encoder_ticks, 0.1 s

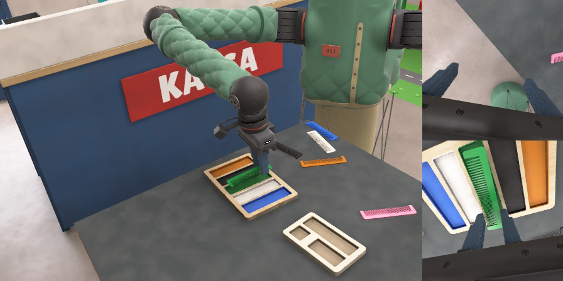R joints 109 33 -107 92 -69 82 -82, 828 -101 48, -7 7 -99, -69 -73 -1, 27. L joints 112 57 -100 93 102 -97 35, 809 427 133, 0 0 -100, 0 -100 0, 110. Torso joints 462. Camera 1636 173 685, -75 -38 -54, -39 92 -10
3290,2424,836,3093,1264,2984,1118,27,3320,2701,909,3101,3205,940,2445,110,462

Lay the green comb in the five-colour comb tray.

3281,2427,840,3091,1263,2990,1071,21,3320,2702,909,3101,3205,940,2445,110,462
